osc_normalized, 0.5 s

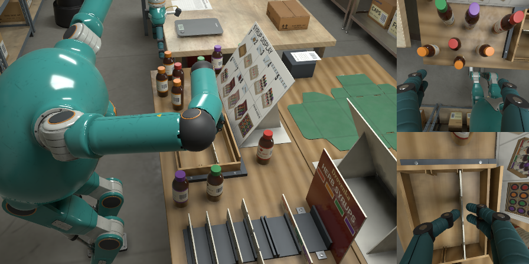R 487 -46 72, 14 5 -99, 99 0 14, 11, tips 0 -14 145, 12 14 147, -12 14 147. L 354 261 235, 0 0 -100, 0 -100 0, 126, tips 0 75 145, 12 -74 147, -12 -74 147. Base. Camera 291 -908 856, 13 73 -67, 99 -17 1

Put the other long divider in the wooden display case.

[0.059, -0.528, 0.338, -0.005, 0.024, 0.000, 0.79, 0.000, -0.005, 0.007, 0.000, 0.000, 0.000, 0.000, 0.000, 0.000, 0.000, 0.000, 0.000, 0.000, 0.000, 0.000, -1.00, 0.000, 0.000, 0.000, 0.000, 0.000, 0.000, 0.000, 0.000, 0.000, 0.000, 0.000, 0.000]
